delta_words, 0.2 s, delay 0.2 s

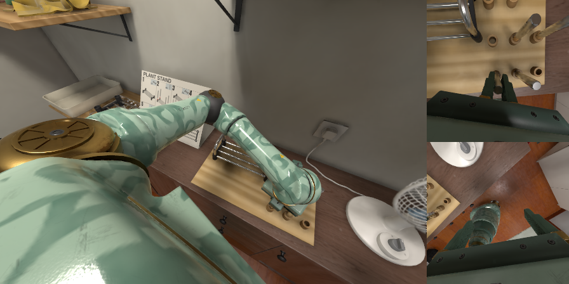R 432 327 -123, -1 100 0, 56 0 -83, 110. L 217 495 173, 19 96 19, 70 0 -72, 15. Base. Head 46 49. Camera 1379, 0 75 66, 100 0 0

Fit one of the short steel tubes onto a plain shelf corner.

R right 0 L left 1 up 7 tipaway 0 close 15
